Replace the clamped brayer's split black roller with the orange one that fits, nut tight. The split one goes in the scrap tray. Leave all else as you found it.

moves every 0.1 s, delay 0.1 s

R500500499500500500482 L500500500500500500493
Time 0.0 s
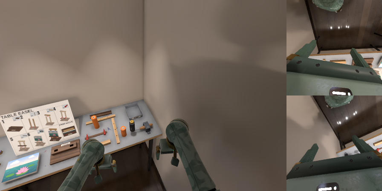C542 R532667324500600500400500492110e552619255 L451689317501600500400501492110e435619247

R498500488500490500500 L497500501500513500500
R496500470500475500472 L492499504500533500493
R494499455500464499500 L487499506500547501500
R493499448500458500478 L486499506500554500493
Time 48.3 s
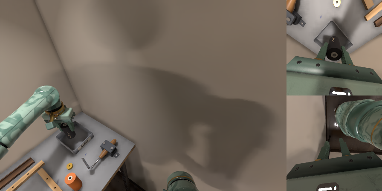C542 R526667277500600500474500404032e574620223 L410644348500600500400500498040e397587276

L500529500
L501530500
L501525500
L501518499
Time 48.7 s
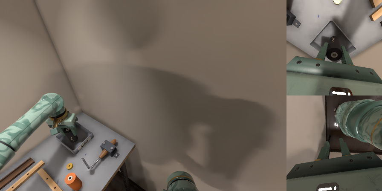C542 R526667276500600500474500404032e574620223 L410655348500600500400500498040e400589276

L500511499
hold
L500501500
hold
hold
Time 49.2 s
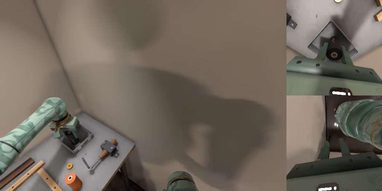C542 R526667277500600500474500404032e574620223 L410659348500600500400500498040e402591277

L500501500500500500527
hold
hold
hold
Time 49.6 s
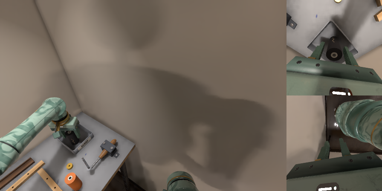C542 R526667277500600500474500404032e574620223 L410659348500600500400500498067e403591277

hold
hold
L500491500
L500481500
L500474500
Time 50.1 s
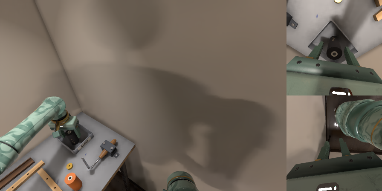C542 R526667276500600500474500404032e574620223 L410656348500600500400500498067e402591276

L501470498
L504464492501499500500
L507461484503497500504
L511467472504496500500
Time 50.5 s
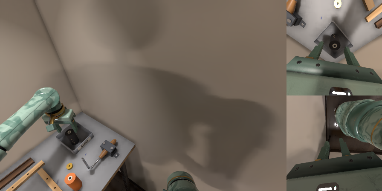C542 R526667276500600500474500404032e574620223 L412642345500600502400500497067e397588274

L515475462504496500500
L518482457504496500500
L519486455504496500504
L520489454504496500500
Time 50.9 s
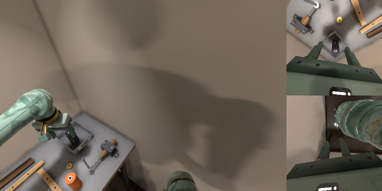C542 R526667277500600500474500404032e574620223 L418632330498600510400499491075e385586263

L520492454504496500503e483496473
L519497453504496500500e487498474
L518502454504496500500e490499475
L517513460503496500500
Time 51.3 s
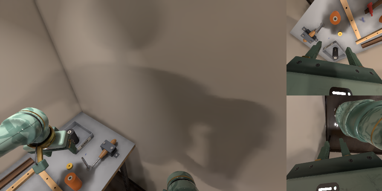C542 R526667277500600500474500404032e574620223 L426629310497599517401499485078e377584251

L514525468503497500500
L508532482502498500500
L502532493
L500521499
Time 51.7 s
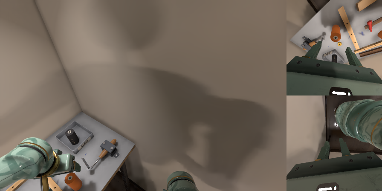C542 R526667277500600500474500404032e574620223 L430640299496598521402500481078e376588242

hold
hold
hold
hold
L500514500500500500495
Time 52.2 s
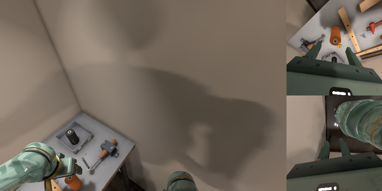C542 R526667277500600500474500404032e573620223 L430644298496598520402500481078e377590240

L499529500500500500489
L499534500
L499531500
L500521500
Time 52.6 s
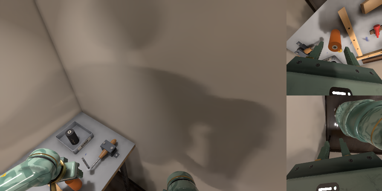C542 R526667277500600500474500404032e574620223 L430654299496598520402500481067e380593238

L500512500
L500505500
hold
hold
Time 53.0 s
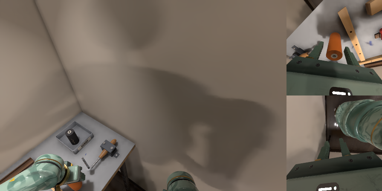C542 R526667277500600500474500404032e574620223 L430660299496598520402500481067e381595237

L500500499500500500460
L500500499500500500460
L500499500500500500460
L500499500500500500460
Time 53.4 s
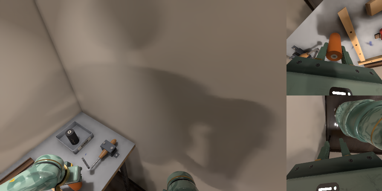C542 R526667277500600500474500404032e574620223 L430661298496598520402500481040e381595237

hold
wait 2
L500492500
L500483500
L501472503500498500500
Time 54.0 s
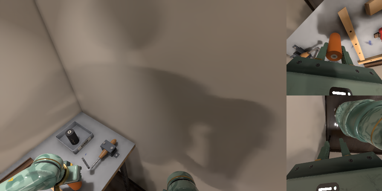C542 R526667277500600500474500404032e574620223 L430658299496598520402500481040e381595237

L501462507500496500500
L502456512500495500500
L503455515500494500500
L504454518500493500500
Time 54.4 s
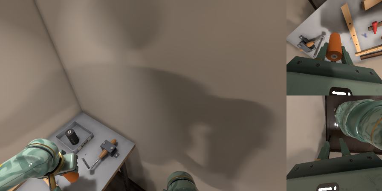C542 R526667277500600500474500404032e574620223 L431642302495598520403500475040e379591241

L504456519500493500500
L503461517500494500500
L502469513500495500500
L502482507
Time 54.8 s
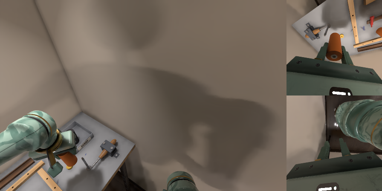C542 R526667276500600500474500404032e573620223 L432624309493598520406500466040e380586254

L501494502
hold
hold
L508500501
L517500502
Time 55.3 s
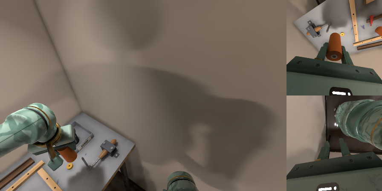C542 R526667277500600500474500404032e574620223 L432621311493598520406500465040e380584257

L520500502
L517501502e512507511
L511503501
L506504500
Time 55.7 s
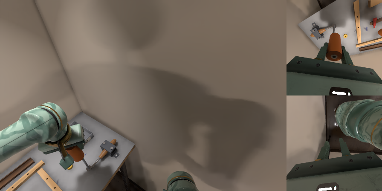C542 R526667276500600500474500404032e573620223 L439622312493598520406500465040e384586263

L502505500
L500507500
L500507499
L500507499
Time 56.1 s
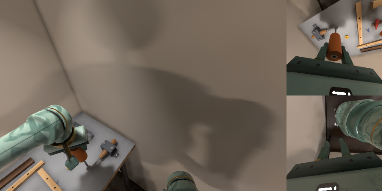C542 R526667277500600500474500404032e574620223 L441624312493598520406500465040e386588262

L500507500
L500506500
hold
hold
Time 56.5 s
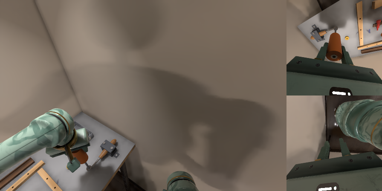C542 R526667277500600500474500404032e574620223 L441627312493598520406500465040e387590261

hold
hold
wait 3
L500511500
L500524500
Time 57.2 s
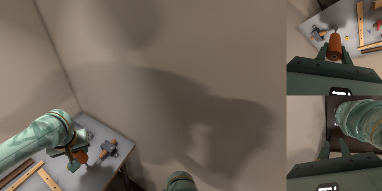C542 R526667277500600500474500404032e574620223 L441628312493598520406500465040e387590261

L501531500
L501531500
L500529500e508514487
L500526500
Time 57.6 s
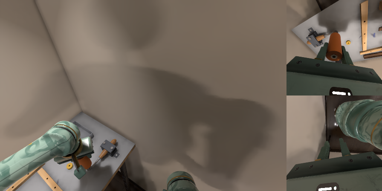C542 R526667277500600500474500404032e574620223 L441642312493598519406500465040e389596256

L500519500
L500512500
L500505500
hold
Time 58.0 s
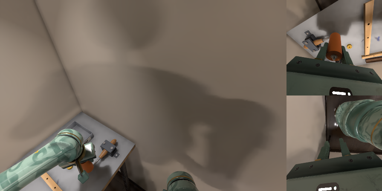C542 R526667277500600500474500404032e574620223 L441649312493598520406500465040e391599252

hold
L500501500500500500526
hold
hold
L500499500
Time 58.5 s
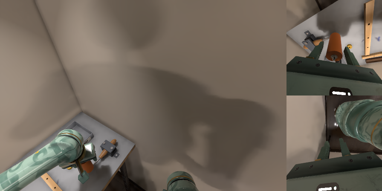C542 R526667277500600500474500404032e574620223 L441649312493598520406500465066e391600252

hold
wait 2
L500490500
L500479500
L500471500
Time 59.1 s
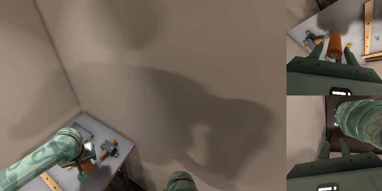C542 R526667277500600500474500404032e574620223 L441646312493598520406500465066e391599253

L498468500499499500500
L489468502497497499500
L477473504495496498497
L464492505493494497500
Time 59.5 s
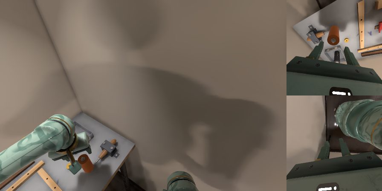C542 R526667277500600500474500404032e573620223 L438633312493598517407500462066e387593257

L456513506492493497500
L458527506492493497500e493502484
L464534506493493497500
L476543504495495497500
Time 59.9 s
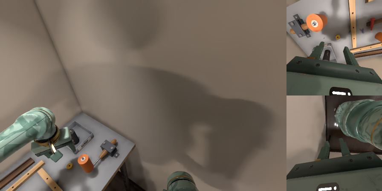C542 R526667277500600500474500404032e574620223 L420639315497600505412500453063e382589253

L487548502497496498500
L495547500498498499497
L500540499
L501525499
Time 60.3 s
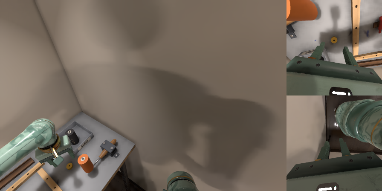C542 R526667277500600500474500404032e574620223 L415659316500600499414500449060e386595250

hold
hold
hold
hold
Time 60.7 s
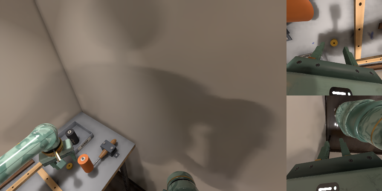C542 R526667277500600500474500404032e574620223 L415663316500600500414500449060e388597250

hold
L501512500500500500487
L501524499
L501522499
L501513500501500500500
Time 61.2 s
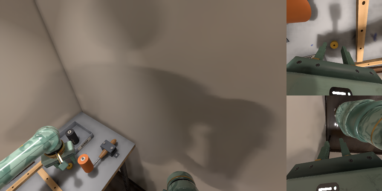C542 R526667277500600500474500404032e574620223 L415668316500600499414500449047e389599250

L500506500
hold
hold
L500499500500500500460
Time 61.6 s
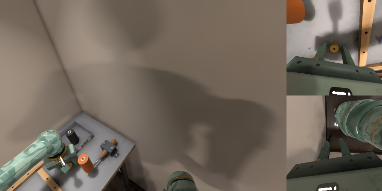C542 R526667277500600500474500404032e574620223 L415672316500600500414500449047e391600249

L500499500500500500460
L500499500500500500460
L500500500500500500490
L500500500500500500490
L500500500500500500490
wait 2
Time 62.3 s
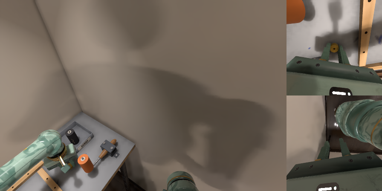C542 R526667277500600500474500404032e574620223 L415672316500600500414500449025e391600249

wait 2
L500494500
L500485500
L500469500
L501456500500499500500
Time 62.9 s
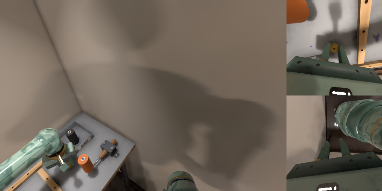C542 R526667276500600500474500404032e574620223 L415667316500600500414500449025e390599249

L506449499500497500500
L513449497499494500500
L523452495499492500500
L533457493500490500500e500490516
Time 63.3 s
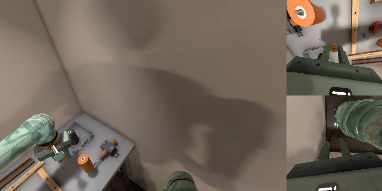C542 R526667277500600500474500404032e574620223 L419646315500600501417500444025e384592251

L539461492500489500500e504492521
L541464491499489499500
L538469492499491499500
L531476493499493500500
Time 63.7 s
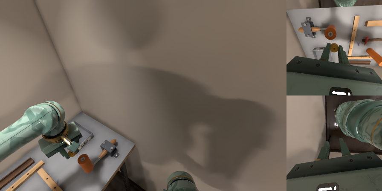C542 R526667277500600500474500404032e573620223 L435630312500600501427500431025e384588260

L519486496500496500500
hold
hold
hold
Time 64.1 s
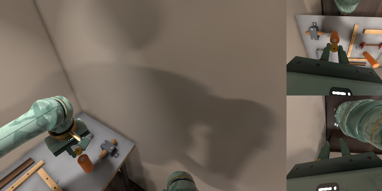C542 R526667277500600500474500404032e573620223 L442625310500600501431500428025e386584266

hold
L500514499
L500527498499499500500e507520488
L500525499
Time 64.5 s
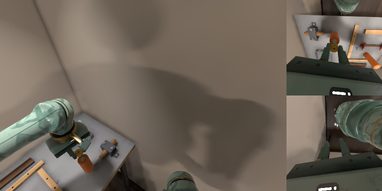C542 R526667277500600500474500404032e573620223 L442629310500600500431500428025e386586265

L500515500
L500510500
L500508499
L500505499
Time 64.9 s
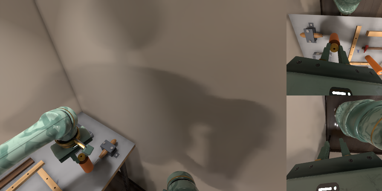C542 R526667276500600500474500404032e573620223 L442636310500600499431499427025e389591262

hold
hold
L500501499500525500500
L500501500500550500500e504506496
L500501500500558500500
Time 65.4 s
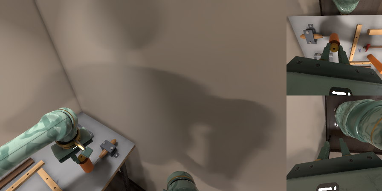C542 R526667276500600500474500404032e573620223 L442636310500600500421500438025e389592261

L500501500500559500500e504506497
L500501500499559500500
L500501500499559500500e505507497
L500501500500560501500
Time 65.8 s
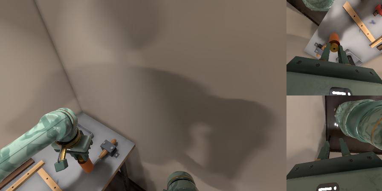C542 R526667277500600500474500404032e574620223 L442636310500600500402500520025e390594260

L500501500500560501500e506507496
L500501500500560500500
L501501500500559500500e506507497
L501501500500560501500
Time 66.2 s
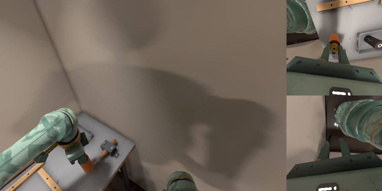C542 R526667277500600500474500404032e574620223 L442637310500600500454500589025e392597259

L501501500500560500500e507508497
L501501499499560500500e508509495
L501500499500559500500
L501500499500560500500e500500500
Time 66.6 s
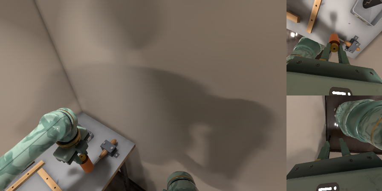C542 R526667277500600500474500404032e574620223 L442637310500600500540500592025e395600257

L500500499500560500500
L500500499499560501500
L500500499499559501500e500500501
L500500499500559500500
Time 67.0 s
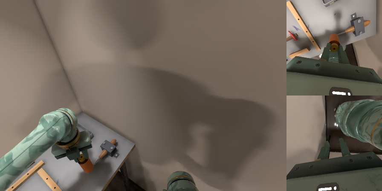C542 R526667276500600500474500404032e574620223 L442637310500600500597500526025e395600257

L500500499500559500500
L500500499499559500500e498497502
L500500499499559500500
L500500499500559501500
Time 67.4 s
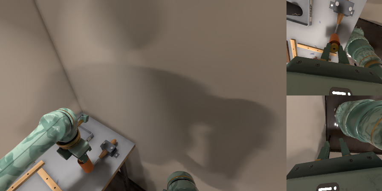C542 R526667277500600500474500404032e573620223 L442637310500600500582500442025e395600257

L500500499500555501500e507507497
L500500499499535500500
L500500500500512500500
L500500500500502500500
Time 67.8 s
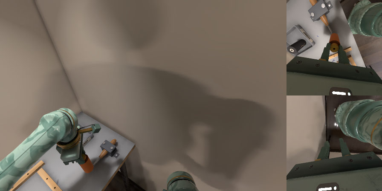C542 R526667276500600500474500404032e573620223 L442637310500600500521500402025e397602256

hold
L500500499500500500512
hold
hold
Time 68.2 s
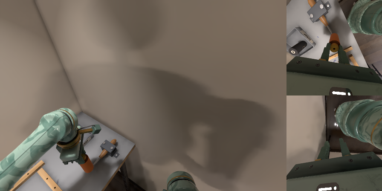C542 R526667276500600500474500404032e573620223 L442637310500600500519500402026e397602256

L500500500
L500500500500496500500
L500500500500475500500
L500499500500453500500e495494503
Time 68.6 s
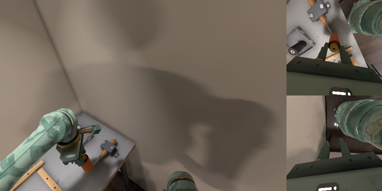C542 R526667277500600500474500404032e573620223 L442637310500600500522500402037e397602256

L500499500500443500500
L500499500501441500500
L500500500501442500500e495495502
L500500500500441500500
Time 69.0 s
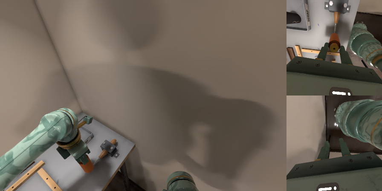C542 R526667277500600500474500404032e574620223 L442637310500600500584500446037e394599258

L500499500500441499500e495495503
L500499500501441500500
L501499500500441500500e496495502
L500499500500441500500
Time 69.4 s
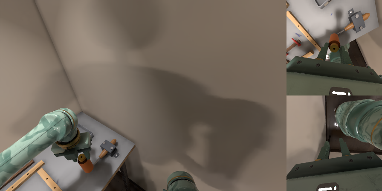C542 R526667277500600500474500404032e573620223 L442637310500600500595500531037e392596259

L500500499500441500500
L500500500501442500500e496496502
L500500500501441500500
L500500499500441499500e497496501
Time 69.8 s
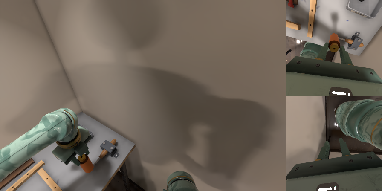C542 R526667277500600500474500404032e574620223 L442637310500600500536500593037e390594260

L500499500500441499500
L500499500500441500500
L500500500500441500500e498496502
L500500500500441500500
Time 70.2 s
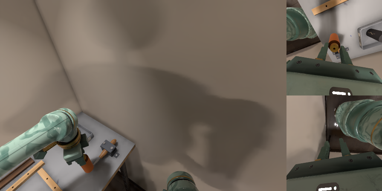C542 R526667277500600500474500404032e574620223 L442637310500600500450500587037e388591262

L500499500500442500500
L500499500501441500500e497496502
L500500500501441499500
L500500499500441499500
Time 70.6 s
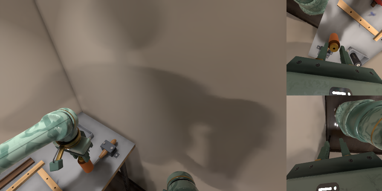C542 R526667277500600500474500404032e574620223 L442637310499600500401499516037e388590263

L500499499500442500500e498497502
L500499500500446500463
L501499500500466500500
L500499500500488500500
